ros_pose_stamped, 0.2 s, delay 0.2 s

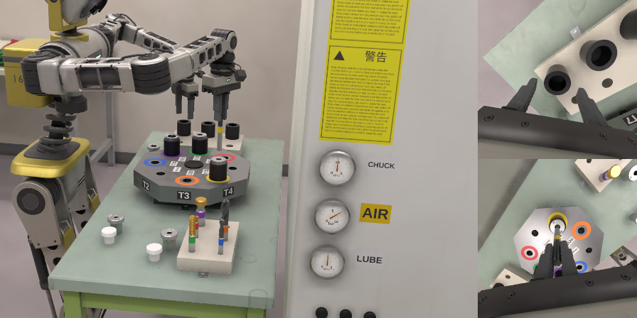R 474 -32 273, 0 0 -100, -56 -83 0, 13. L 285 446 126, 0 0 -100, 68 -73 0, 68. Base. Camera 668 -1637 767, -8 93 -36, 99 10 5
right_pose: {position: {x: 0.4745, y: -0.0317, z: 0.2732}, orientation: {x: 0.955, y: -0.295, z: 0.001, w: 0.002}}
right_gripper: {position: 0.0126}
left_pose: {position: {x: 0.2852, y: 0.4462, z: 0.1263}, orientation: {x: 0.931, y: 0.365, z: 0.001, w: 0.000}}
left_gripper: {position: 0.0680}
base: {forward: 0.0000, left: 0.0000, turn_left: 0.000}

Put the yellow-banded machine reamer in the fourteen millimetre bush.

right_pose: {position: {x: 0.4727, y: -0.0320, z: 0.2513}, orientation: {x: 0.956, y: -0.295, z: 0.001, w: 0.003}}
right_gripper: {position: 0.0000}
left_pose: {position: {x: 0.2851, y: 0.4463, z: 0.1263}, orientation: {x: 0.931, y: 0.365, z: 0.001, w: 0.000}}
